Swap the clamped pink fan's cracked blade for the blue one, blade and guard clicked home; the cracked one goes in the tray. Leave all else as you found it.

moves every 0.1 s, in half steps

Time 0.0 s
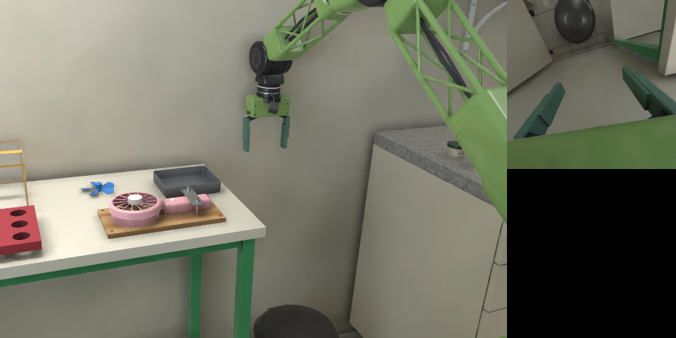C521 R511625621500600500408500460104e563504535

R500500500500500500460
R502492494500500500460
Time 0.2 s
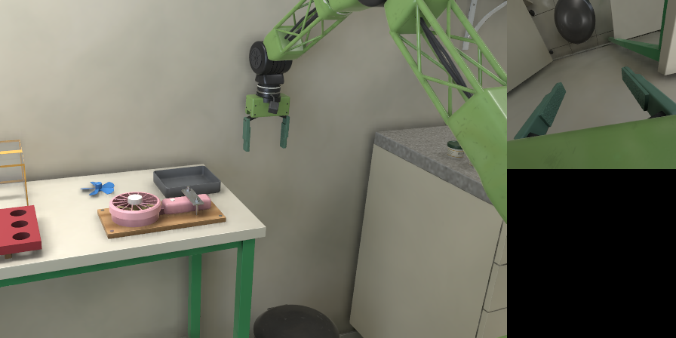C521 R511625621500600500408500460097e563504535

R505478487500500500460
R510460474500500500460
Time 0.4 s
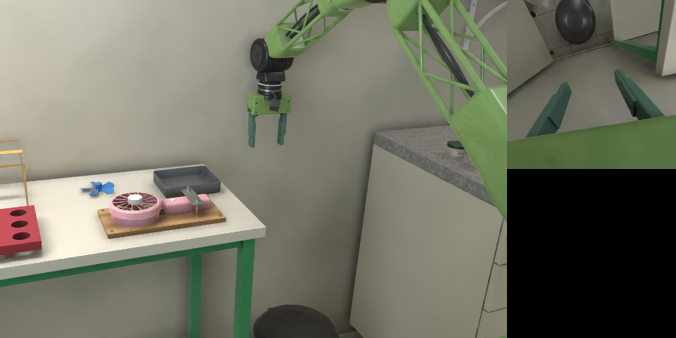C521 R512622619500600500408500460070e564503534

R516450459500500500461
R522450444
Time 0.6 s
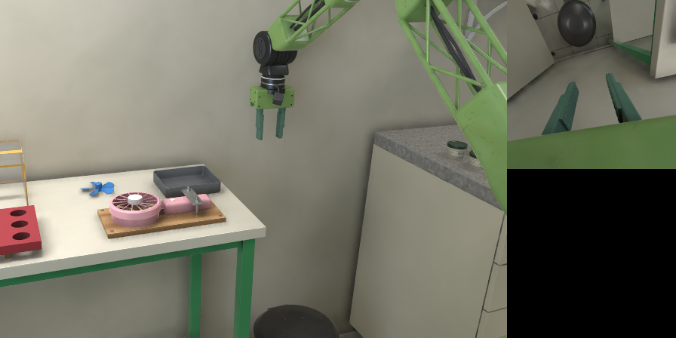C521 R514616614500600500409500460041e566497529

R525460437
R523476442
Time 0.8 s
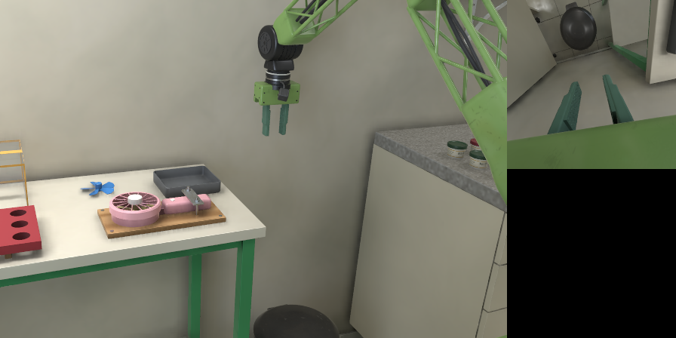C521 R516613609500600500409500460038e568491524

R517488457
R508498475
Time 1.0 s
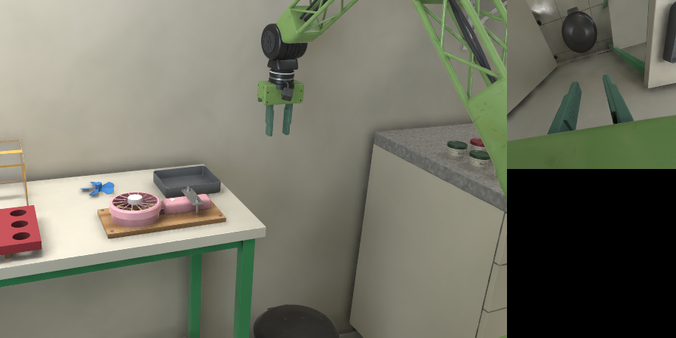C521 R518612603500600500408500460038e570488520

R503500488
hold
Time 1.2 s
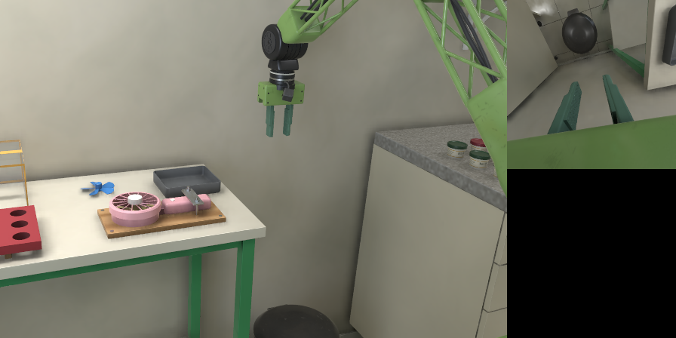C521 R518612602500600500408500460038e570487519

hold
hold
B500500504
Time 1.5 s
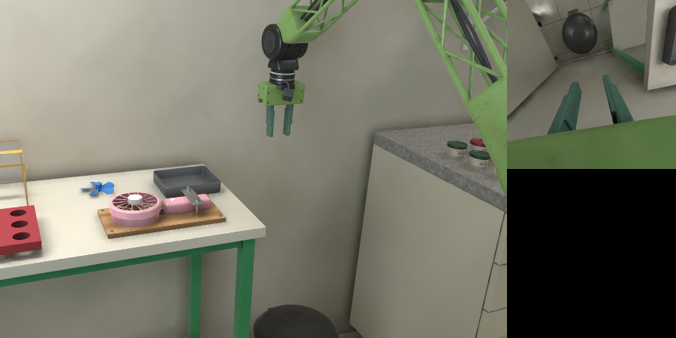C521 R518612602500600500408500460038e570487519

B500500515
R500500500 B500500531
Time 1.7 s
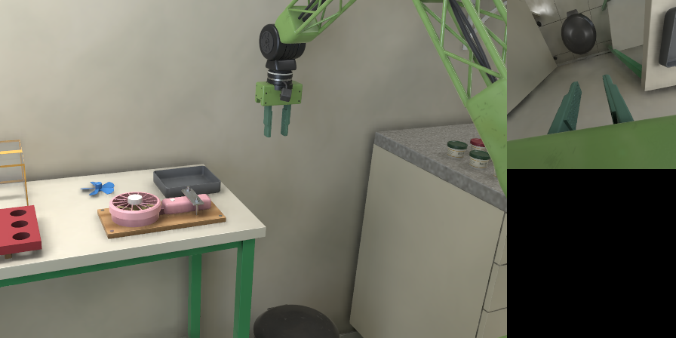C521 R515612600500600500409500458038e569487518

B500500546
B500500557
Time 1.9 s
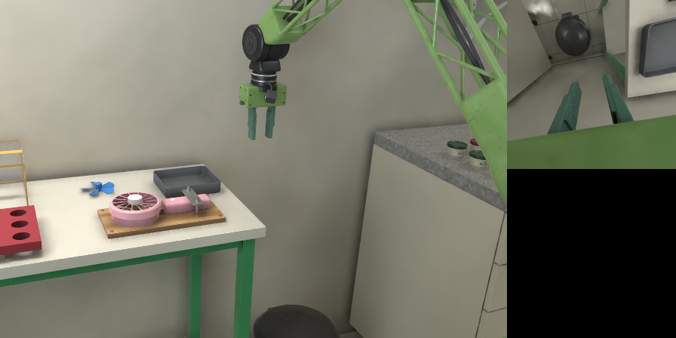C521 R503612592500600500412500452038e561487513

B500500565
B500500570
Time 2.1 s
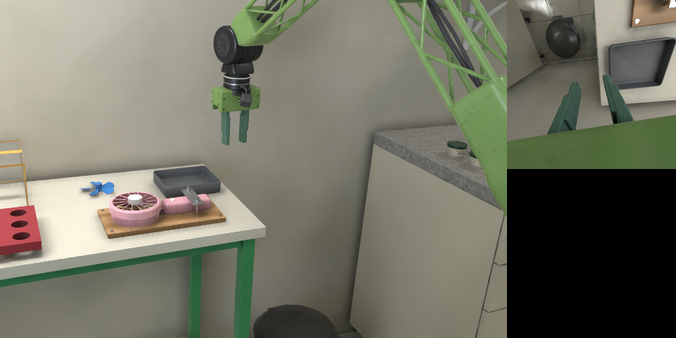C521 R486612578500600500417500444038e552487506

B500500572
B500500570
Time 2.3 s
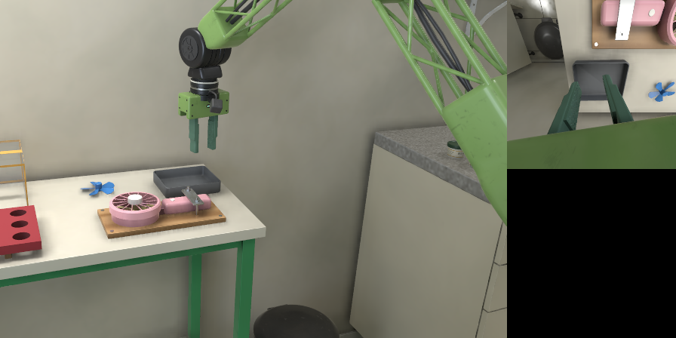C521 R468612560500600500424500435038e542487496

B500500565
B500500556
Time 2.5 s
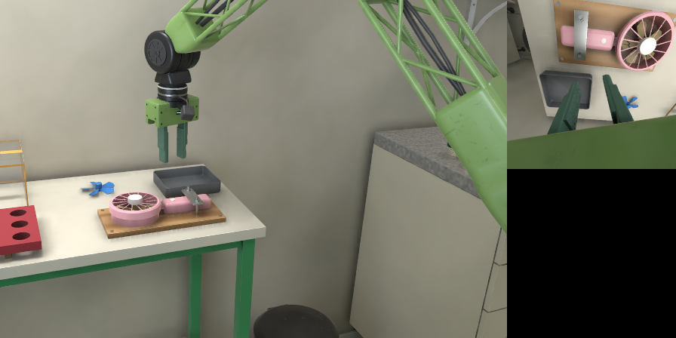C521 R454612542500600500431500428038e533487485

B500500544
B500500530
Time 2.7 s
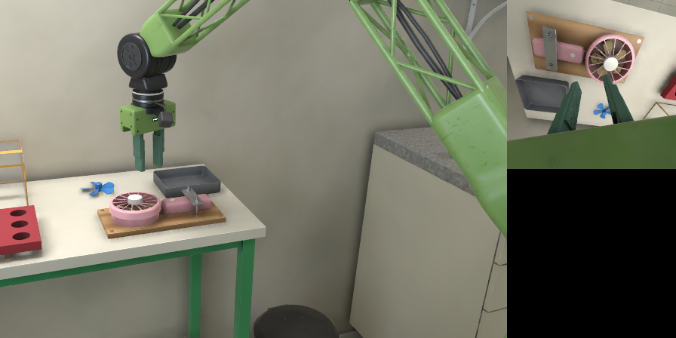C521 R446612532500600500435500424038e528487478

B500500515
hold
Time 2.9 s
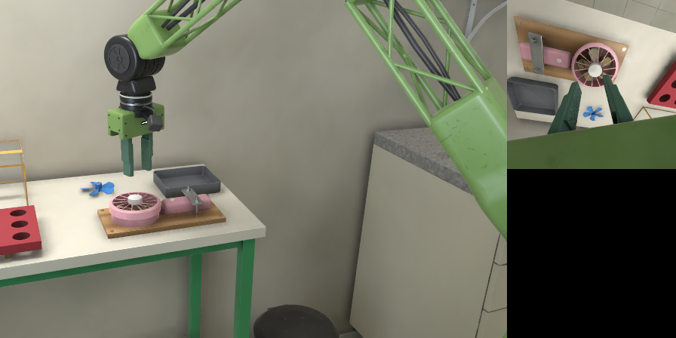C521 R441612524500600500438500421038e526487475

hold
hold
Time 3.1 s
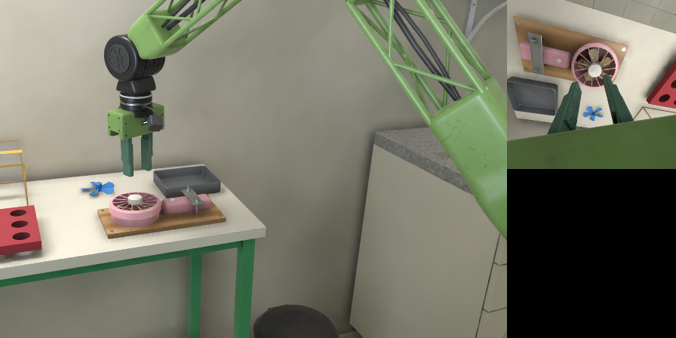C521 R442612524500600500438500422038e526487475

hold
R498518499
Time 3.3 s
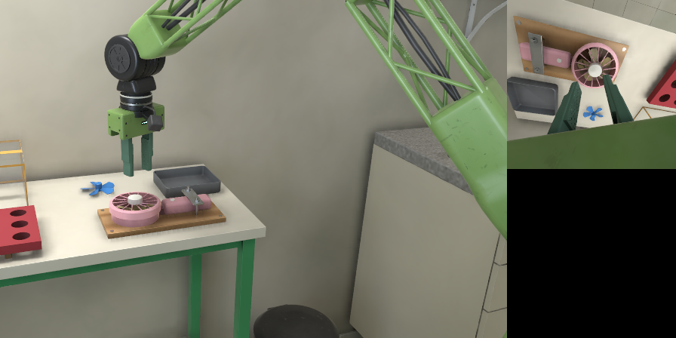C521 R442612524500600500438500422038e526487475

R498534499
R496542500
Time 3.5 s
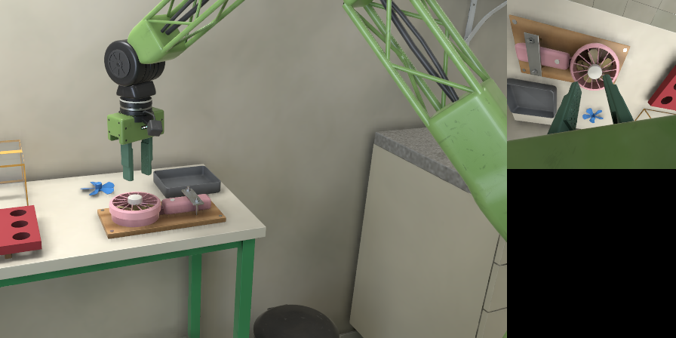C521 R441615524500600500438500422038e525488476

R496536500
R498522499
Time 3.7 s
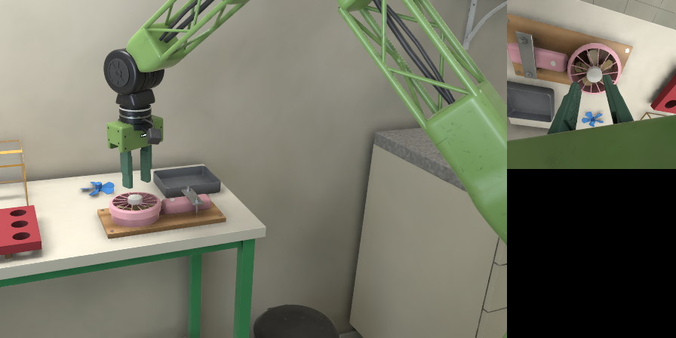C521 R441619524500600500438500422038e523490477

hold
R500498500
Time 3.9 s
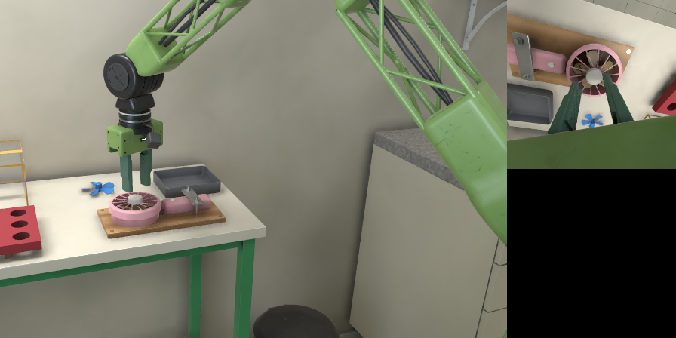C521 R441620524500600500438500422038e523490477

hold
hold
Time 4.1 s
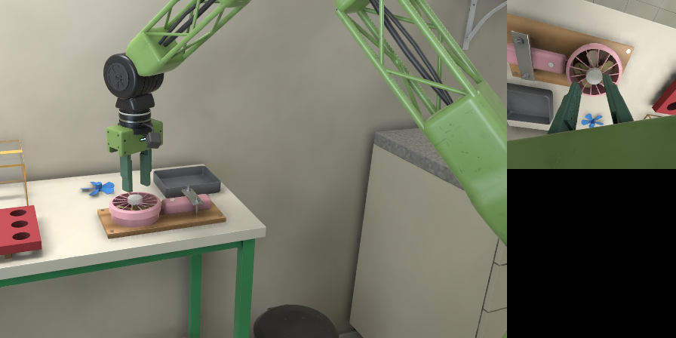C521 R441620524500600500438500422038e523491477

hold
hold
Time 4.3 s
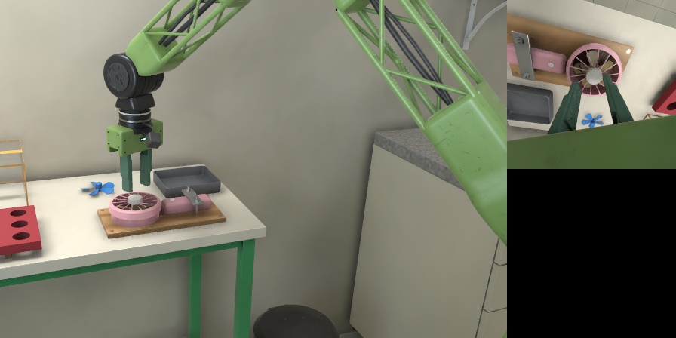C521 R441620524500600500438500422038e523490477

R498514495
R495530491
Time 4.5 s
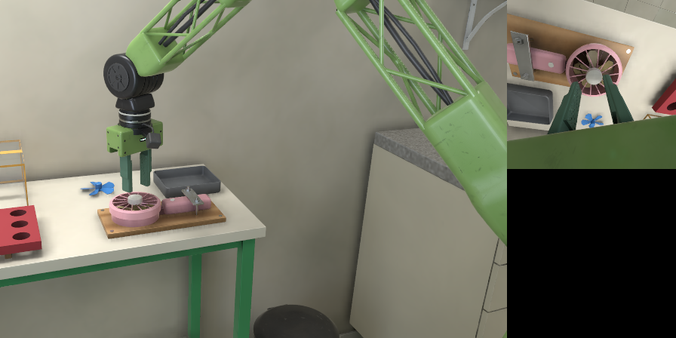C521 R441620524500600500438500422038e522491477

R495534491
R499528497
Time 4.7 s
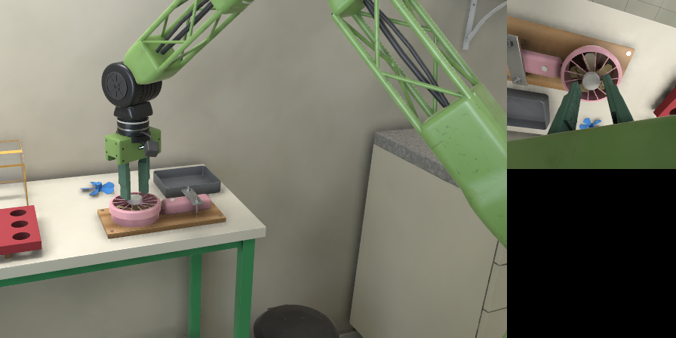C521 R440625523500600500438500422038e521492477

R500516500
hold
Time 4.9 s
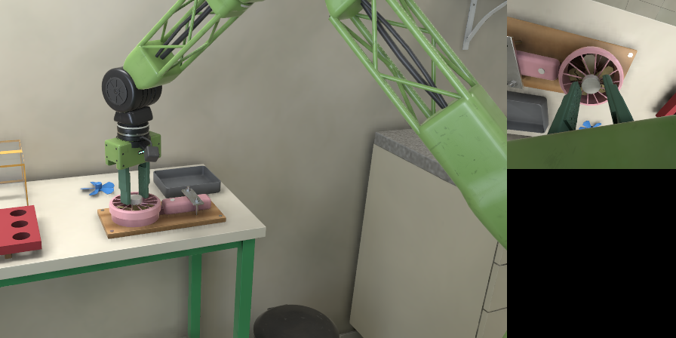C521 R440627523500600500438500422038e520493478

hold
R502500501500500500462
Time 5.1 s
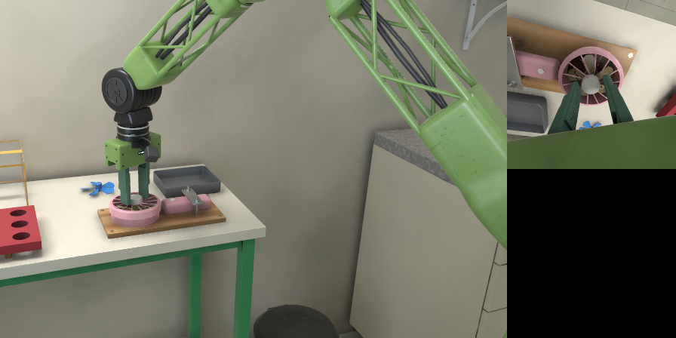C521 R440627523500600500438500422038e520493478

hold
hold
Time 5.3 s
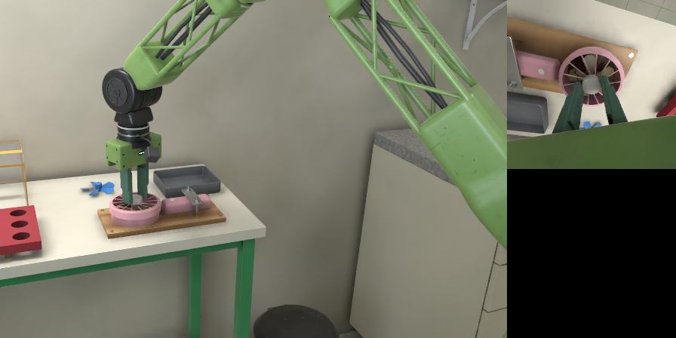C521 R440627523500600500438500422028e520493478

hold
hold
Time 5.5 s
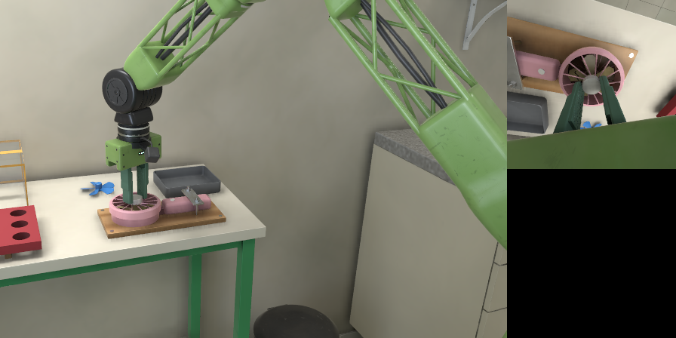C521 R440627523500600500438500422028e520493478

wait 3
R499490497
R500480500
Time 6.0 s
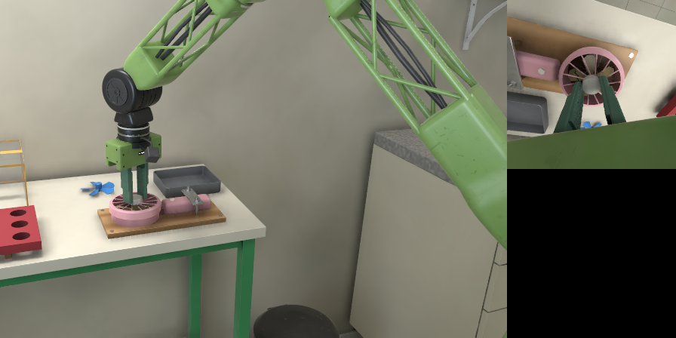C521 R440627523500600500438500422028e520493478

R500466504
R498462516
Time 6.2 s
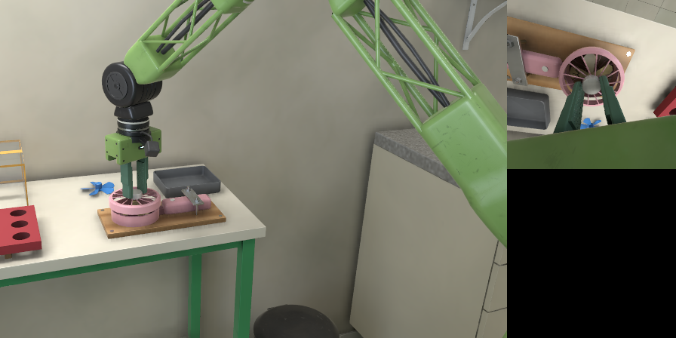C521 R440623523500600500438500422028e521492477

R491462548
R486470583
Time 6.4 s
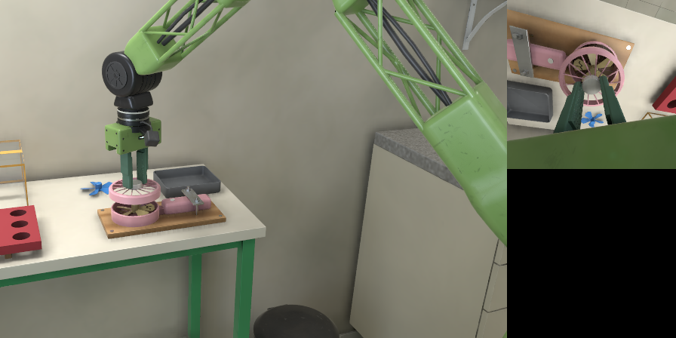C521 R439619527500600500438500422028e522492479

R485490602
R484506604
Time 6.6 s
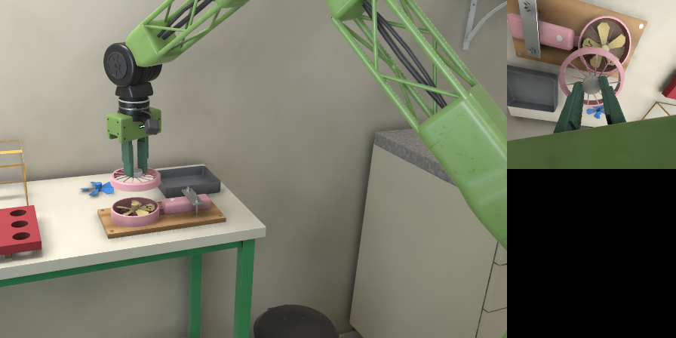C521 R438617538500600500438500422028e522495485

R484534595
R487560576
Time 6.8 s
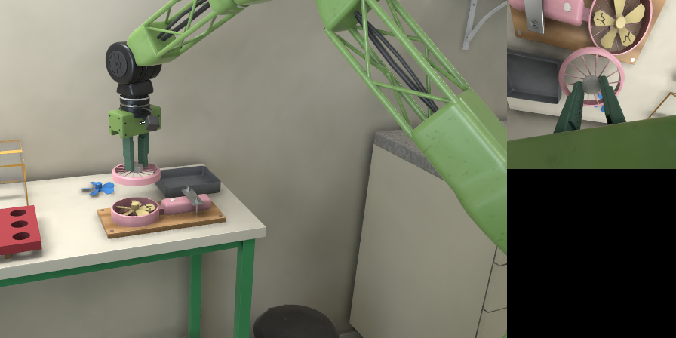C521 R436620549500600499438500422028e519501491

R492568546
R497562518
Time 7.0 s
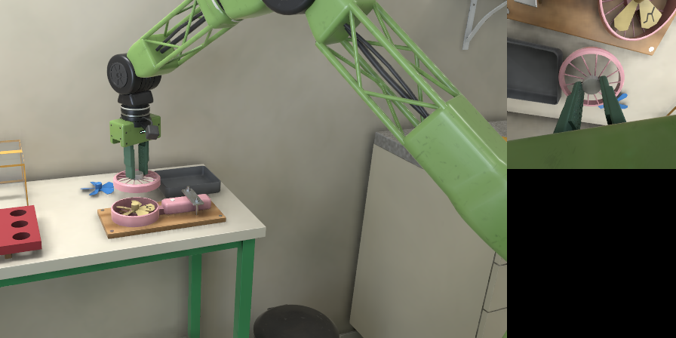C521 R435628554500600499438500422028e517507496

R499546502
R500532500
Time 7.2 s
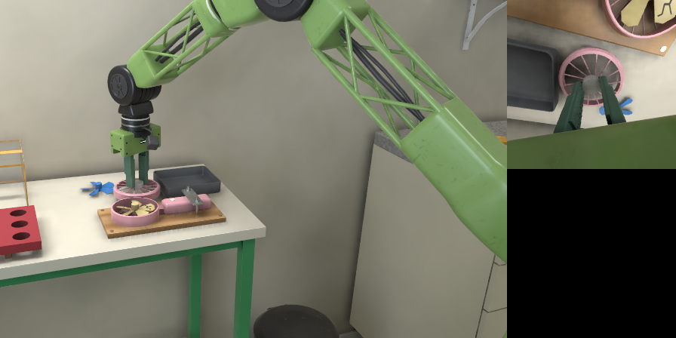C521 R435633555500600500438500422028e515510497

R500514500
R500504500500500500510
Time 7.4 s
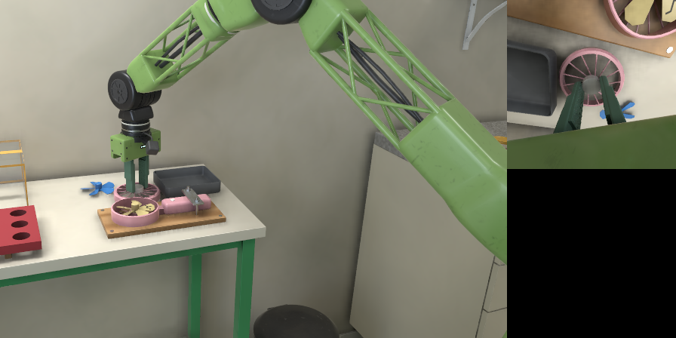C521 R435635555500600500438500422028e515510498

R500500500500500500509
hold
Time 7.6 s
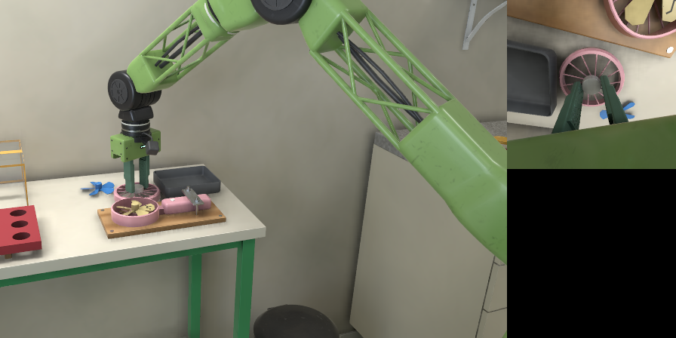C521 R435635555500600500438500422036e515511498

hold
hold
hold
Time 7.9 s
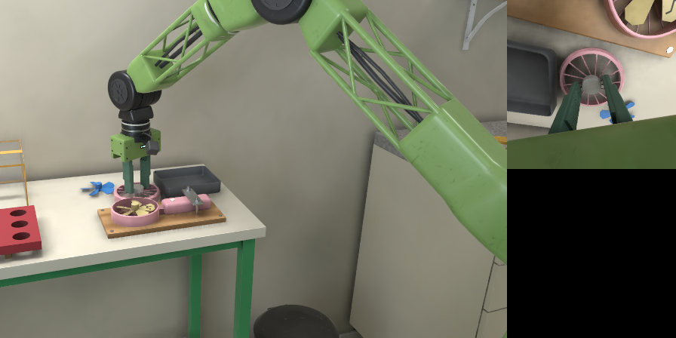C521 R435635555500600500438500422037e515510498

R501482498
R502462494
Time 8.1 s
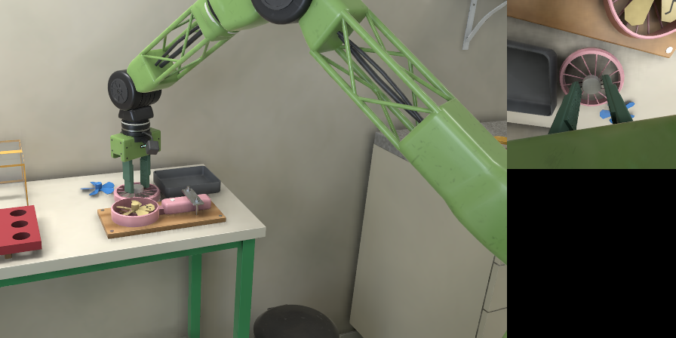C521 R435634555500600500438500422037e515510497

R505446472
R509448445500500500488
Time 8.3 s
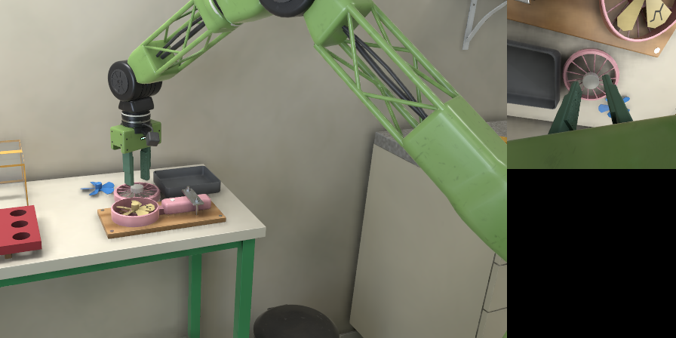C521 R436628553500600500438500422037e517506495

R513462419
R515482405
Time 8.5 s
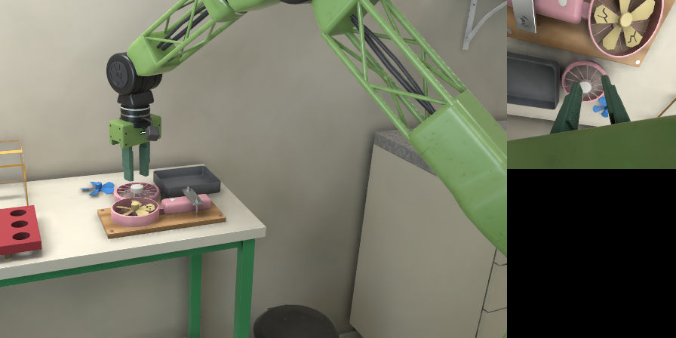C521 R437623544500600500438500422028e519500489

R514500400
R515510405
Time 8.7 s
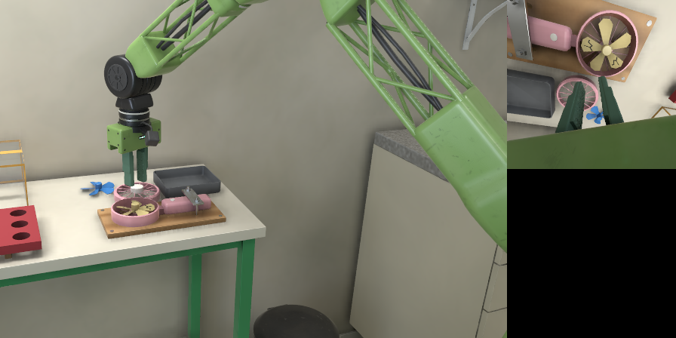C521 R438623533500600500438500422025e520495483

R510526431
R506538459
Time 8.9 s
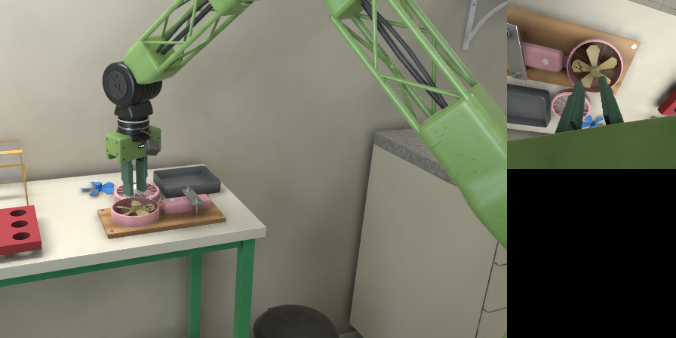C521 R440626525500600501438500422025e520493479

R503538482
R502528494
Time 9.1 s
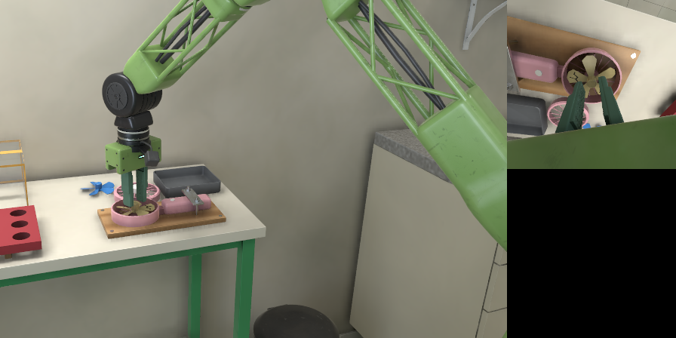C521 R440630523500600500438500422025e519495478

R500514500
hold
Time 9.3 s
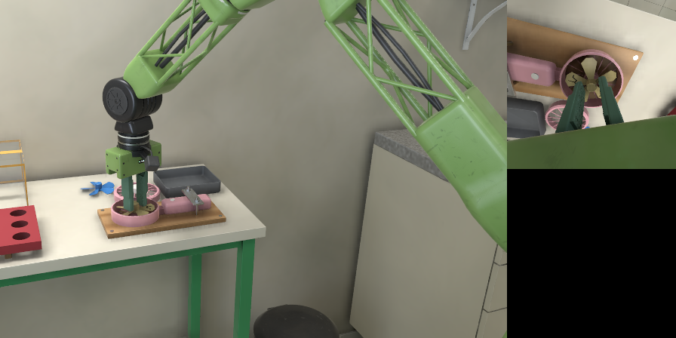C521 R440632523500600500438500422025e518495479

hold
R500500500500500500475
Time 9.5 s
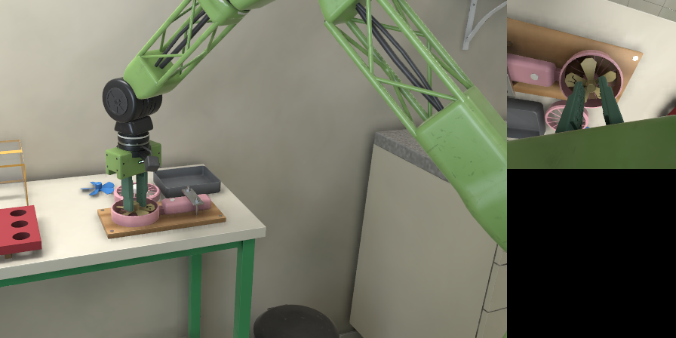C521 R440632523500600500438500422025e518495479

hold
hold
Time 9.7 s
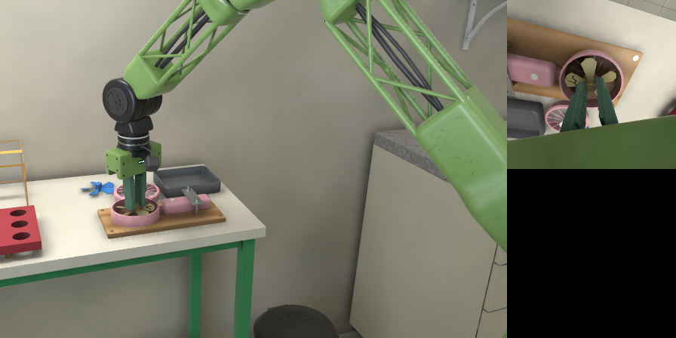C521 R440632523500600500438500422015e518495479

hold
hold
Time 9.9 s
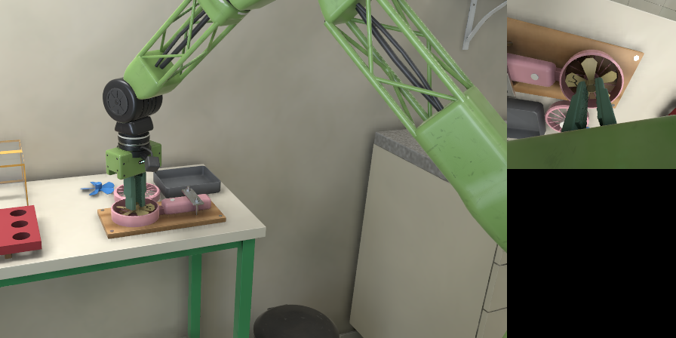C521 R440632523500600500438500422014e518495479

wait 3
R498490499
R500480500
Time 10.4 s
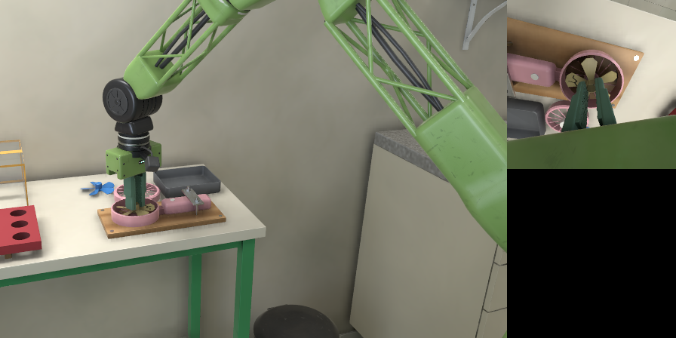C521 R440632523500600500438500422014e518495479

R502466505
R505460515
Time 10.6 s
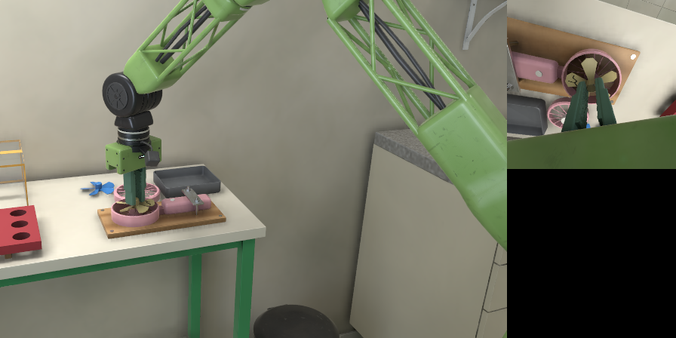C521 R440628523500600500438500422014e520494478

R518462542
R530472570
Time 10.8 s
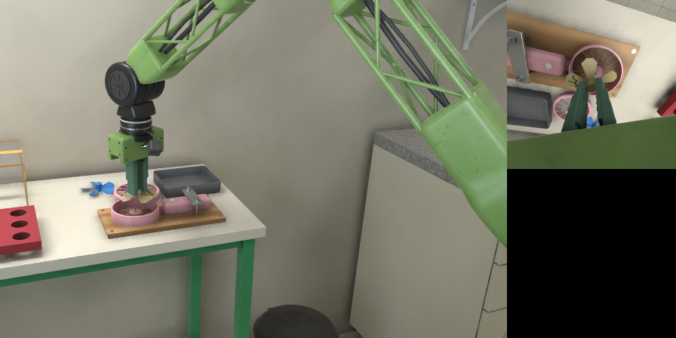C521 R442624527500600500438500421014e522492479

R538486588
R539494591
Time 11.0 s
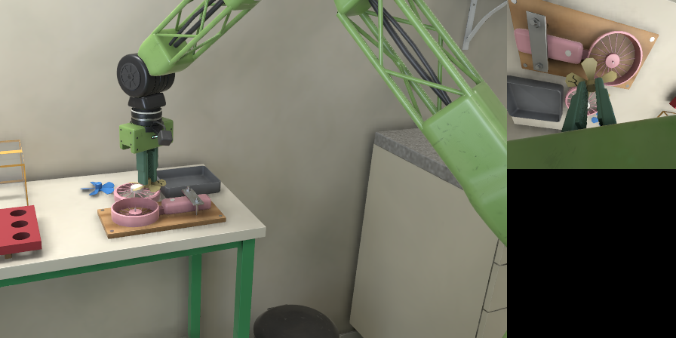C521 R446622536500600500438500422014e525492484

R541498592
R542500594
